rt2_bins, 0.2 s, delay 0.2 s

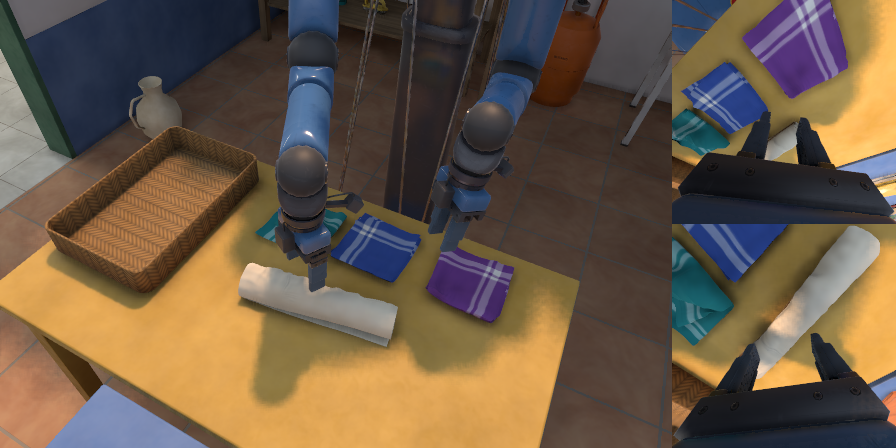R 534 20 107, 0 0 -100, 50 87 0, 73. L 374 214 142, 18 -8 -98, 68 73 7, 38. Base. Camera 1008 327 810, -61 -32 -72, -48 88 2

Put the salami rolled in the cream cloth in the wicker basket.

0 129 132 126 128 128 99 42 124 130 128 129 129 136 144 128 128 128
